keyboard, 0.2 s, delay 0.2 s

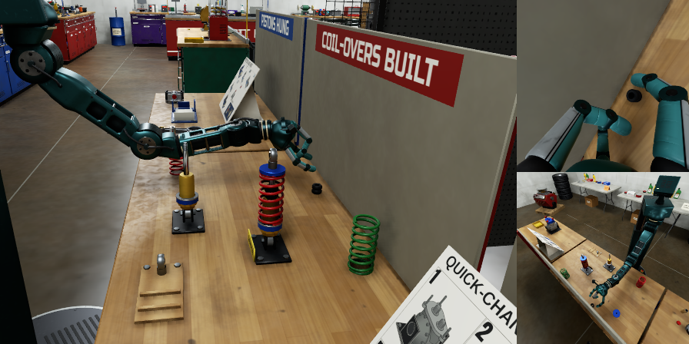R 184 438 1234, 86 52 -1, -52 86 0, 78, tips 0 30 107, 49 28 153, -48 28 152. Base. Camera 566, 1 38 93, 100 -3 0

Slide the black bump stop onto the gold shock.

> f16
